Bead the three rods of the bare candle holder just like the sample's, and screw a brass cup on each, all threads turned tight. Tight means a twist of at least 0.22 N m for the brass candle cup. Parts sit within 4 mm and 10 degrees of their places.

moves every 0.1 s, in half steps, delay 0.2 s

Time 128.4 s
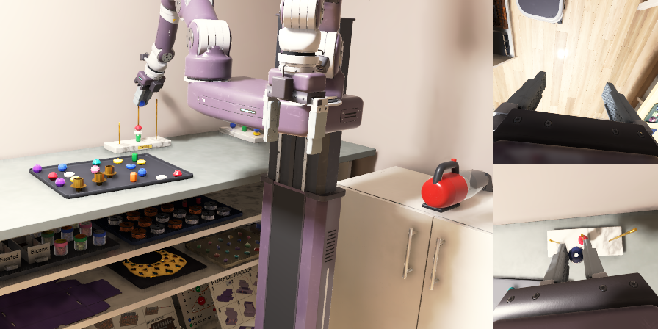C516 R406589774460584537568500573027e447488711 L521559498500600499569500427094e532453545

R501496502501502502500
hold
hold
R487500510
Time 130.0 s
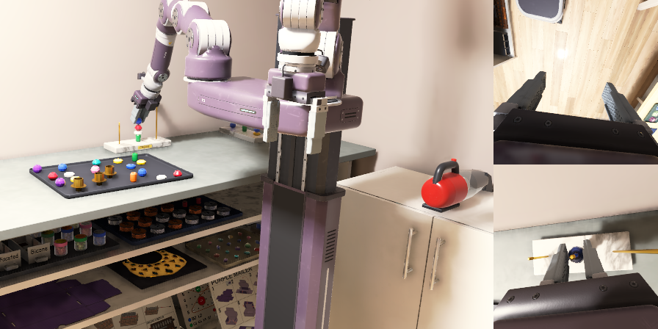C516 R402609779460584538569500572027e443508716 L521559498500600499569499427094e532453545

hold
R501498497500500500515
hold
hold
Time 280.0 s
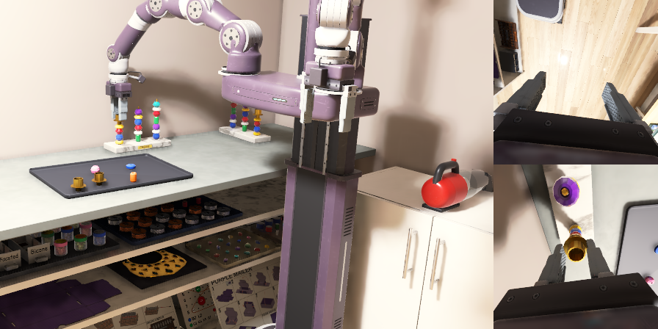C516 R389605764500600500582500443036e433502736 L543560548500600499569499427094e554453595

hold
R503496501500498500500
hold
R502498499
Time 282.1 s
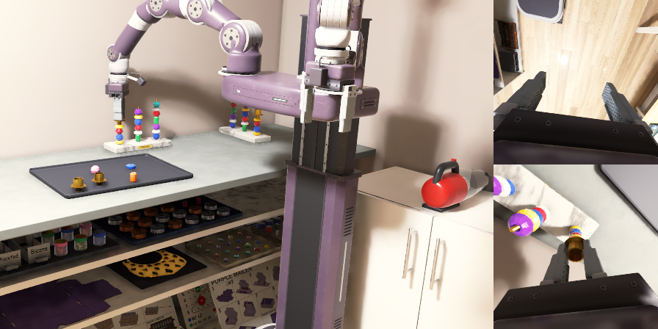C516 R389605764500600500476500403026e433502736 L543560548500600499569499427094e554453595

R501496502502600499500
R501496502502598499500e494494502 Le500502500
R501496502503596501500
R501496502503598501500
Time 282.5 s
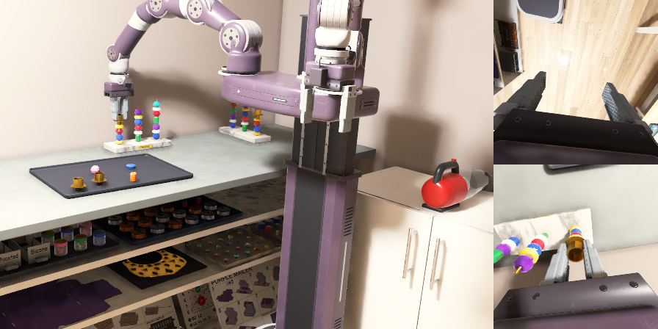C516 R389605764500600500415500447026e432502736 L543560548500600499569499427094e554453595

R501496502500598500500
R501496502500598500500
R503496501502598499500
R503496501502598499500
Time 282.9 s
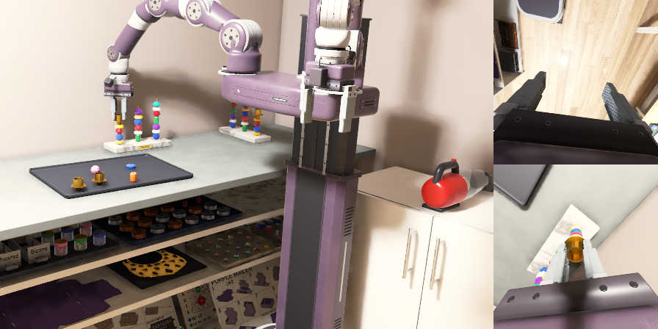C516 R389605764500600500402500520026e432501736 L543560548500600499569500427094e554453595

R503496501502598499500
R503496501502598499500
R503496501500600500500
R503496501500576500500
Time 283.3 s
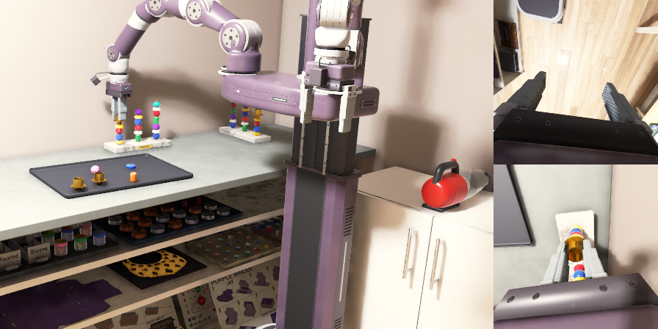C516 R389605764501600500443500582026e432501736 L543560548500600499569499427094e554453595

R503496501500536500500
hold
hold
R503496501500500500510
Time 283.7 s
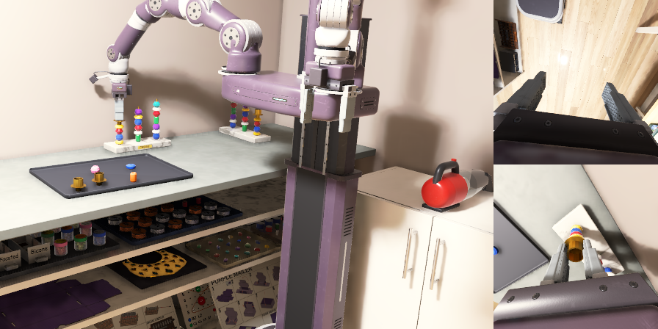C516 R389605764500600500474500597026e432502736 L543560548500600499569499427094e554453595

hold
R504498499500498500500
hold
R502498499500492500500
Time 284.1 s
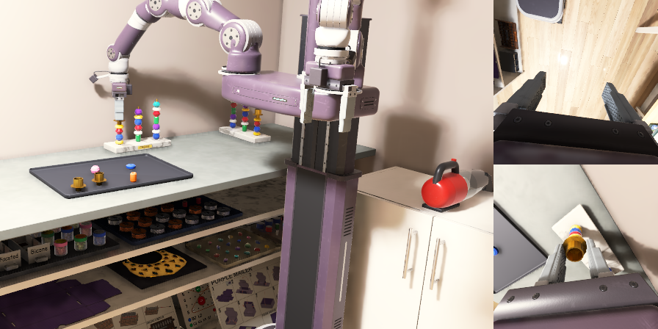C516 R389604764500600500474500597036e432502736 L543560548500600499569499427094e554453595

R502498499500458500500
R502498499500420500500
R502498499500404500500
R504496499500402500500
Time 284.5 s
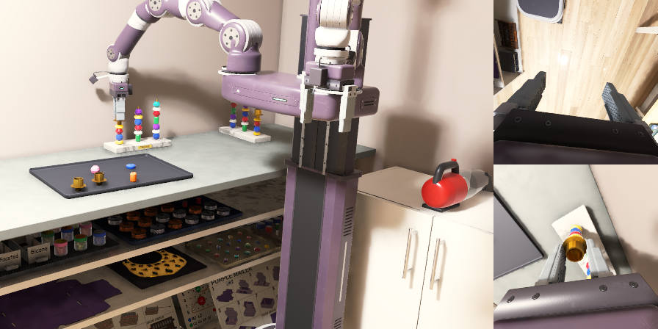C516 R388605764501600500444500583036e432502736 L543560548500600499569499427094e554453595

R504496499498402501500
R502498499498404501500
R502498499500402500500
R502496499500402500500
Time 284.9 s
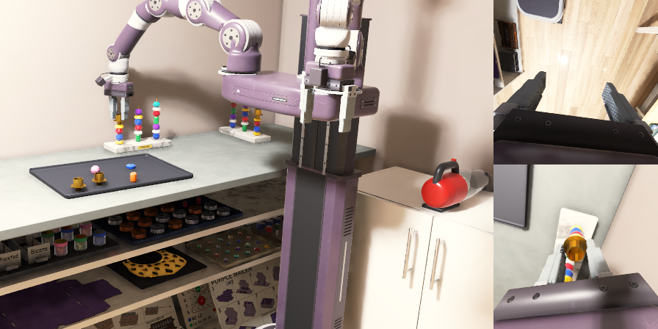C516 R389605764500600500403500522036e432502736 L543560548500600499569499427094e554453595

R502496499498402501500
R503498501498402501500
R503498501500402500500
R502498499500402500500
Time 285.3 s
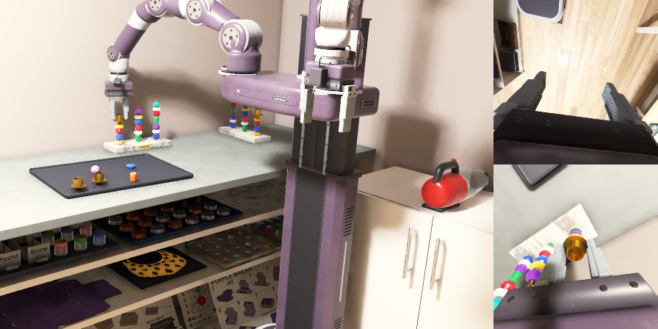C516 R389604764500600500414500449036e433501736 L543560548500600499569499427094e554453595

R501498497500402500500
R504498499500402500500
R504498499498402501500
R502498499498402501500
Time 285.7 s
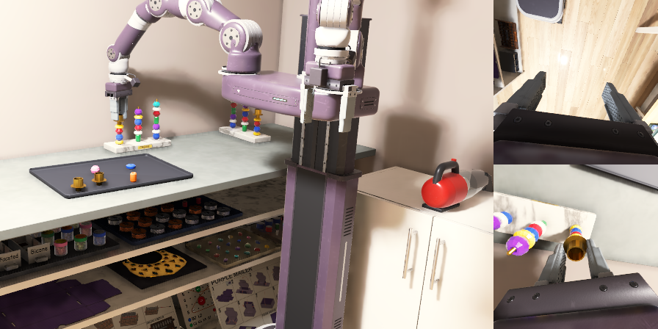C516 R389605764500600500473500404036e433501736 L543560548500600499569499427094e554453595

R502496499500402500500
R502496499500402500500
R502498499500402500500
R502498499500402500500
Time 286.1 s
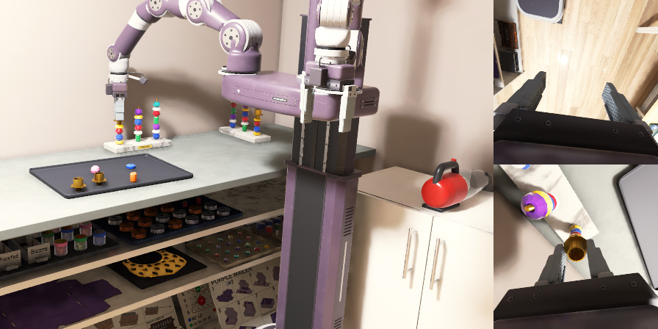C516 R388604764500600500547500412036e433502736 L543560548500600499569499427094e554453595

R502498499498402501500
R504498499498410501500
R504498499501444502500
R502496499501480502500
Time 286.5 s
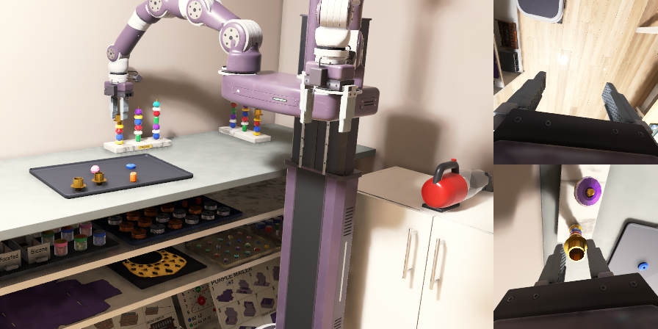C516 R389605764500600499594499466036e433502736 L543560548500600499569499427094e554453595

hold
hold
R503498501500502500464
hold
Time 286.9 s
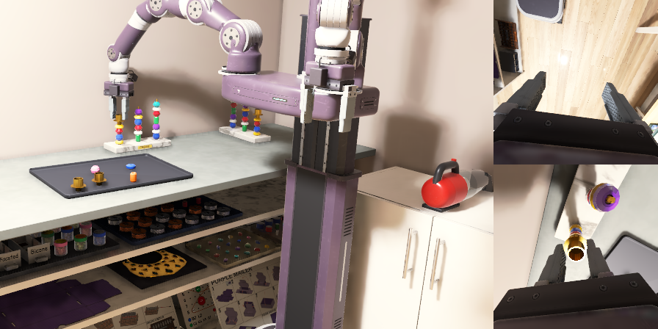C516 R388604764500600500597500475036e433502736 L543560548500600499569499427094e554453595

R502498499
hold
R502498499500506500500
R502498499500542500500
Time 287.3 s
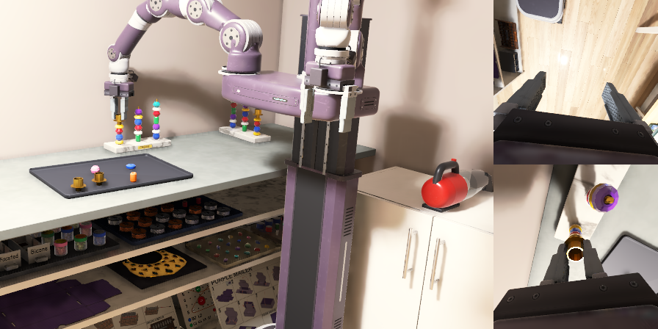C516 R389604764500600500597500474026e433502736 L543560548500600499569500427094e554453595

R502498499500580500500
R502498499502596499500
R500498500502598499500
R500498500500598500500
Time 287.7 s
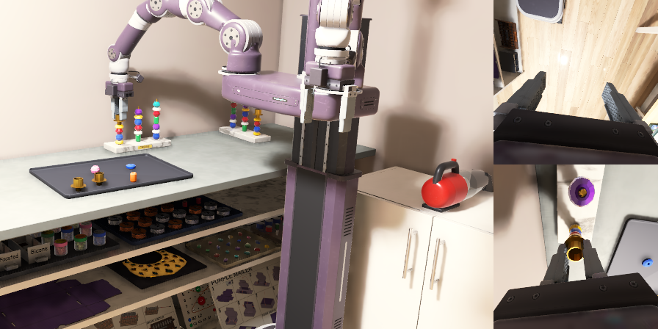C516 R389604764500600500572500430026e433502736 L543560548500600499569499427094e554453595

R500498500500598500500
R500498500500600500500
R500498500500598500500
R500498500500598500500
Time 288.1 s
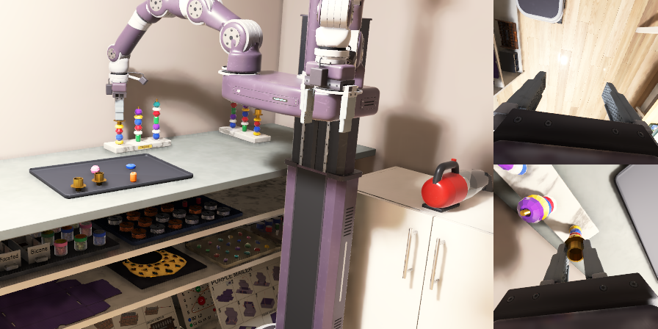C516 R389604764500600500504500400026e433502736 L543560548500600499569500427094e554453595

R501498502502598499500
R501498502502598499500
R501498502503598501500
R501498502503598501500
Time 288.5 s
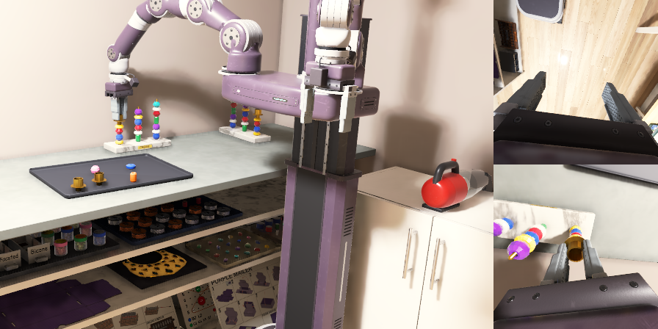C516 R389604764500600500434500425026e433502736 L543560548500600499569500427094e554453595

R501498502500600500500
R501498502500600500500
R501498502502598499500
R501498502502598499500
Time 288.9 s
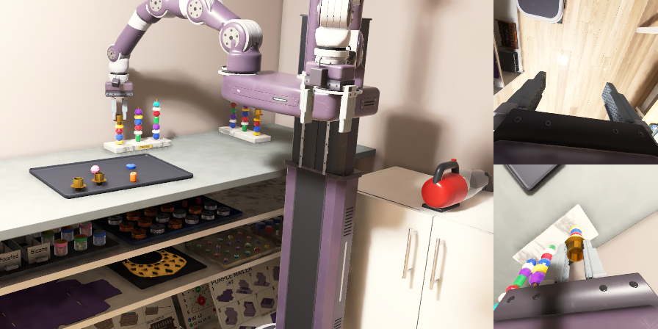C516 R389604764500600500400500491026e433502736 L543560548500600499569500427094e554453595

R501498502502596499500
R503498501502598499500
R503498501500598500500
R503498501500598500500
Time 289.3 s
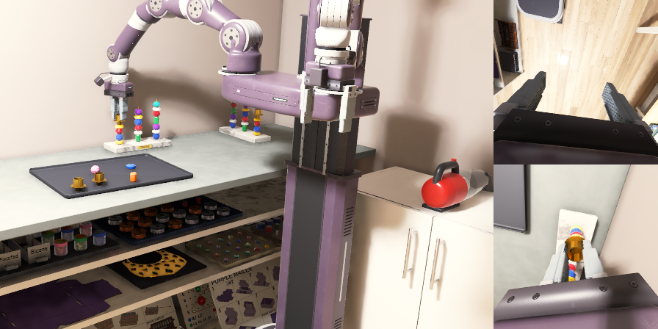C516 R389605764500600500422500562026e433502736 L543560548500600499569500427094e554453595

R503498501500592500500
R503496501502558499500
R503496501502518499500
hold
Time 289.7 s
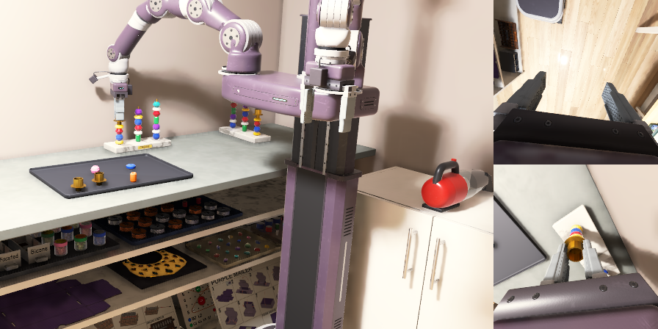C516 R389605764500600500473500596026e433502736 L543560548500600499569500427094e554453595

hold
R503496501500500500510
hold
hold
hold
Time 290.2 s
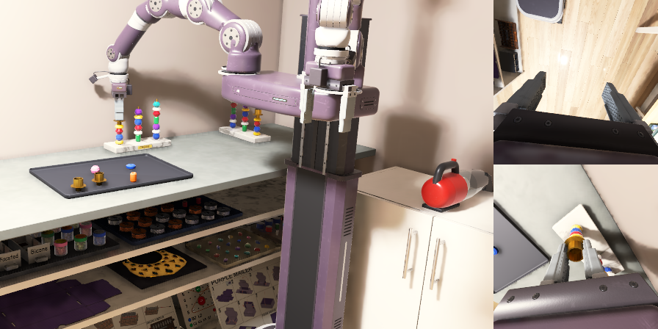C516 R388604764501600500474500597036e433502736 L543560548500600499569499427094e554453595

R502498499501476502500
R502498499501436502500
R504498499500410500500
R504498499500404500500
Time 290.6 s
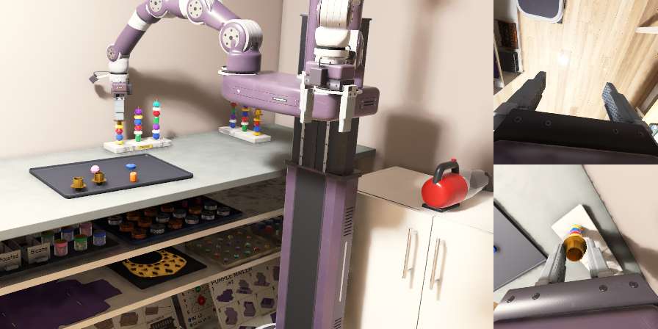C516 R389604764500600500460500592036e433502736 L543560548500600499569499427094e554453595

R502498499498402501500
R502498499498400501500e495496504 Le500502500
R502498499500402500500
R502498499500402500500
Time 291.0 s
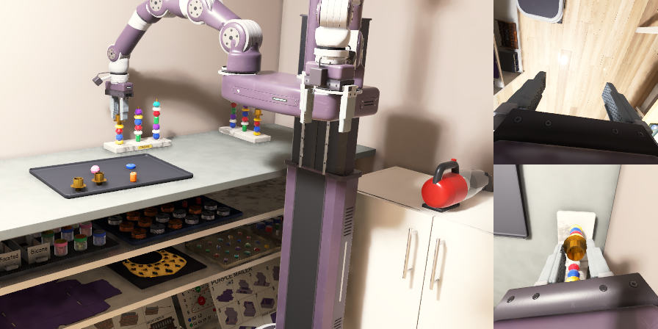C516 R389604764500600500409500540036e433501736 L543560548500600499569500427094e554453595

R502498499500402500500
R502496499500402500500
R502496499500402500500
R502498499500402500500
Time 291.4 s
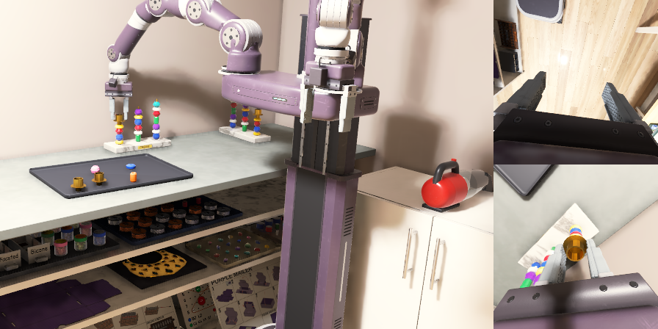C516 R389605764500600500406500466036e432501736 L543560548500600499569499427094e554453595

R502498499500402500500
R504498499498402501500
R504498499498402501500
R502496499500402500500
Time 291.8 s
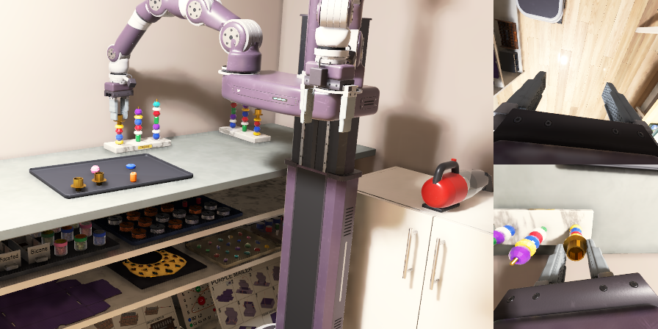C516 R388604764500600500455500410036e433501736 L543560548500600499569499427094e554453595

R502496499500402500500
R502498499500402500500
R502498499500402500500
R502498499500402500500
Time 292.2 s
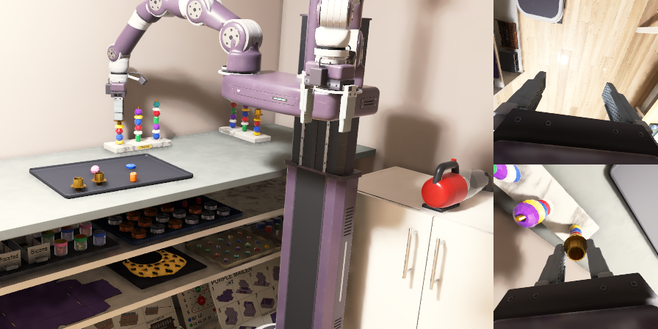C516 R389604764500600499529500404036e433501736 L543560548500600499569499427094e554453595

R502498499500402500500
R504498499500402500500
R504498499501424502500
R502498499501466502500
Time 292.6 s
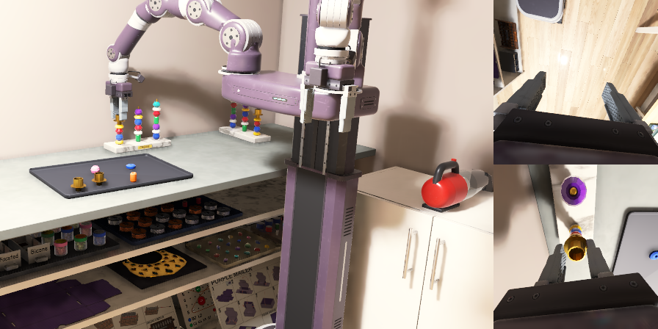C516 R388604764500600500588499452036e432502736 L543560548500600499569499427094e554453595

hold
hold
R502496499500500500464
hold
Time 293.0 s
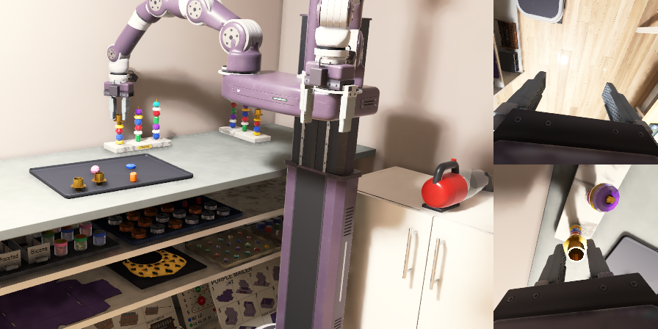C516 R389605764500600500597500475036e433502736 L543560548500600499569499427094e554453595

hold
hold
R502498499500508500500
R502498499500544500500
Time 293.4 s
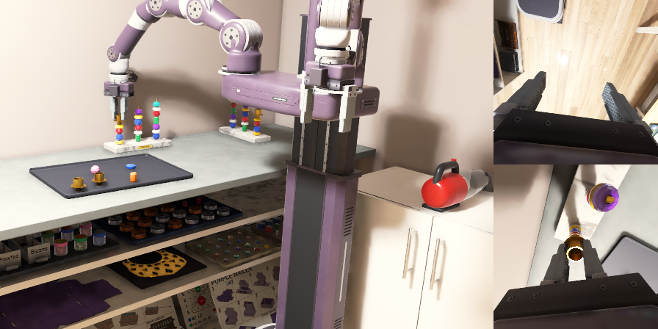C516 R389605764500600500597500475026e433501736 L543560548500600499569499427094e554453595

R502498499500580500500
R502498499500594500500
R503496501500598500500
R501496502500598500500
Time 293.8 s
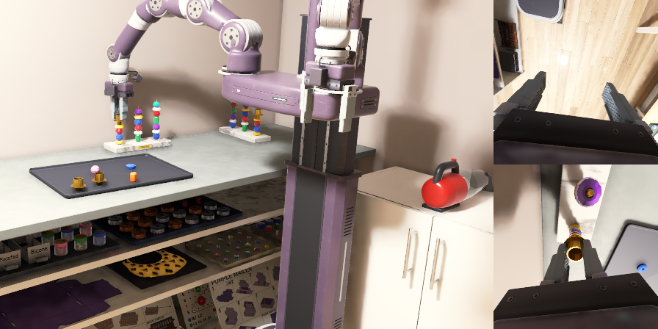C516 R389605764500600500578500438026e433502736 L543560548500600499569499427094e554453595

R500496500500598500500
R502496499500598500500
R501496502500598500500
R501496502502598499500
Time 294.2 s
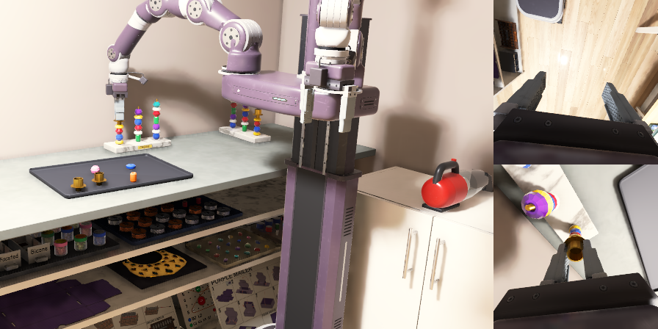C516 R389605764500600500513500401026e433502736 L543560548500600499569500427094e554453595

R503496501502598499500
R503496501501598502500
R503496501501598502500
R503496501502598499500
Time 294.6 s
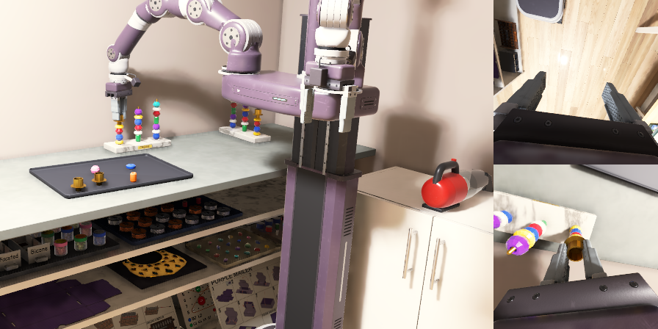C516 R389605764500600500441500419026e433502736 L543560548500600499569499427094e554453595

R503496501502598499500
R503496501502598499500
R503496501502598499500
R503496501502598499500
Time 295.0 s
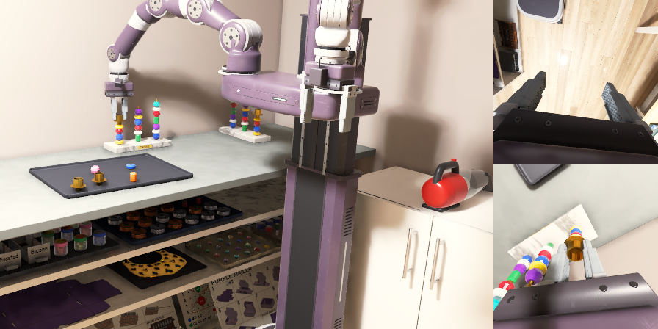C516 R389605764500600500402500482026e433502736 L543560548500600499569499427094e554453595

R503496501502598499500
R503496501502596499500
R503496501502598499500
R503496501502598499500
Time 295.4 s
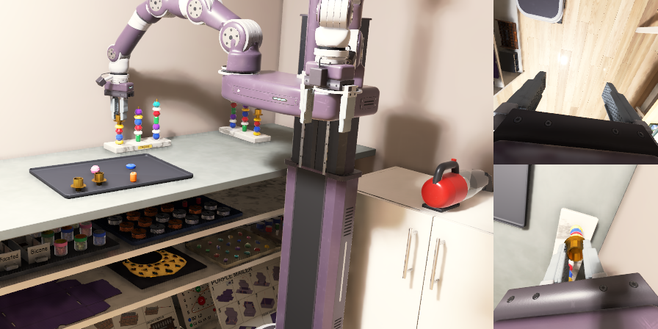C516 R389605764500600500416500555026e433502736 L543560548500600499569499427094e554453595

R503496501502592499500
R503496501500558500500
hold
hold
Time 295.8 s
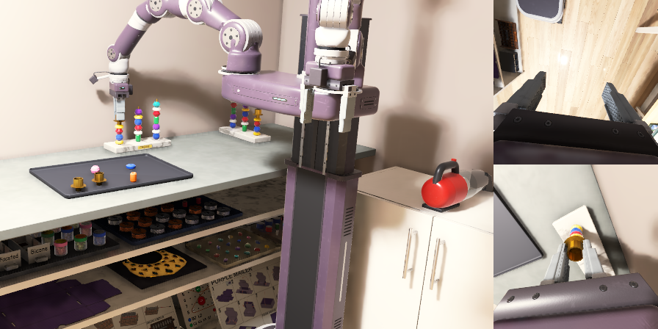C516 R389605764500600500471500596026e433502736 L543560548500600499569499427094e554453595

R503496501500500500500
hold
hold
R503496501500498500510
hold
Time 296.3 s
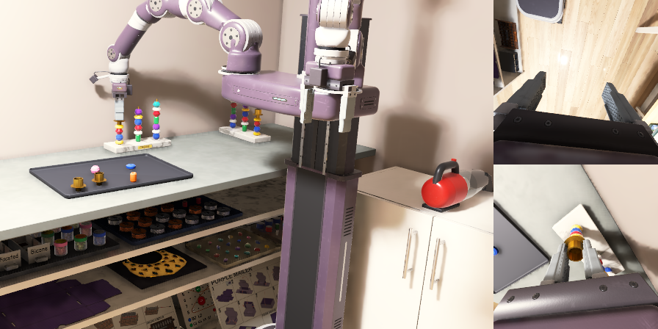C516 R389605764500600500474500597026e433502736 L543560548500600499569499427094e554453595

R502498499500500500500
hold
R504498499500492500500
R504498499500456500500
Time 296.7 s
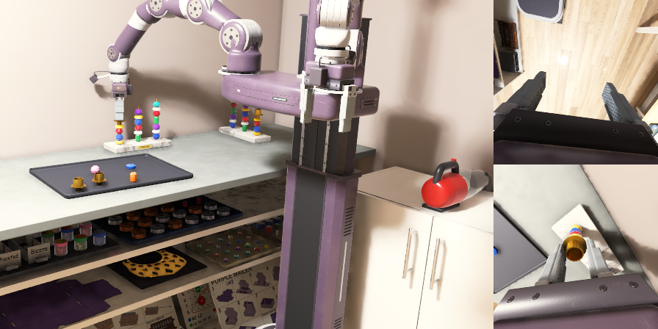C516 R388604764500600500474500597036e433502736 L543560548500600499569499427094e554453595

R502498499500418500500
R502496499500402500500
R502498499500398500500
R502498499498398501500
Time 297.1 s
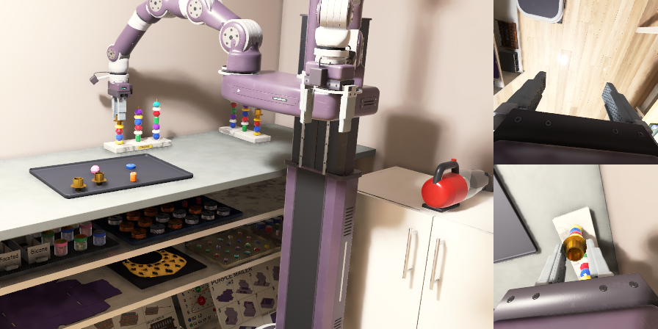C516 R389604764500600500429500571036e433502736 L543560548500600499569499427094e554453595

R504498499498398501500
R504498499500400500500
R502496499500400500500
R502496499500398500500
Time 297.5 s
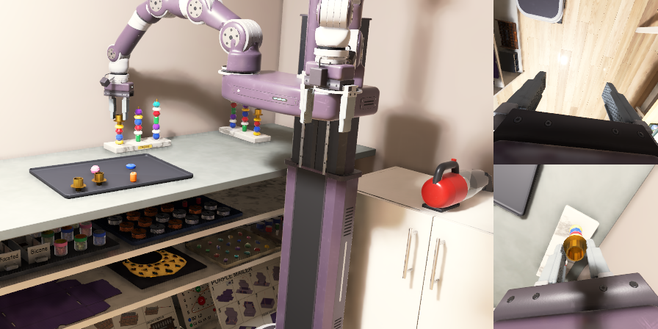C516 R389605764500600500400500500036e433502736 L543560548500600499569499427094e554453595

R502498499500398500500
R502498499498400501500
R502498499498398501500
R502498499500400500500
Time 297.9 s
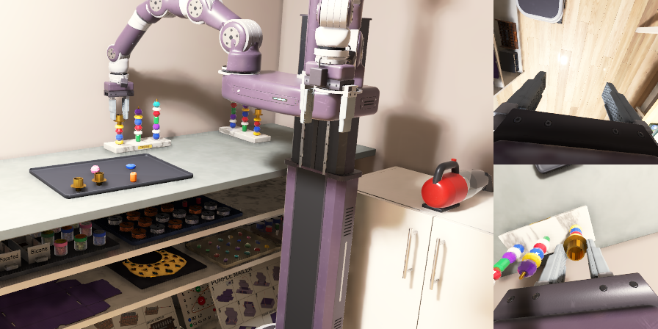C516 R388604764500600500430500429036e433502736 L543560548500600499569499427094e554453595

R504498499500398500500
R504496499500398500500
R502496499500406500500
R502498499500442500500
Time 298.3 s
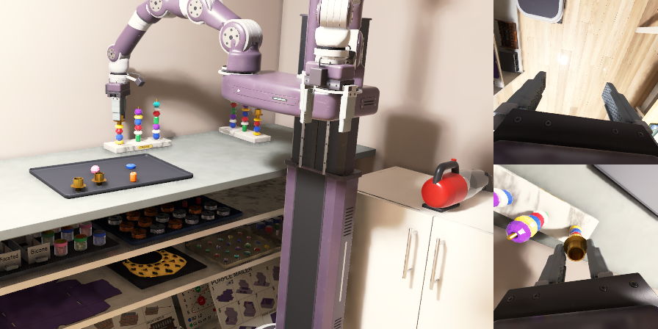C516 R389604764500600500501500400036e433502736 L543560548500600499569499427094e554453595

hold
hold
R502496499500500500500
hold
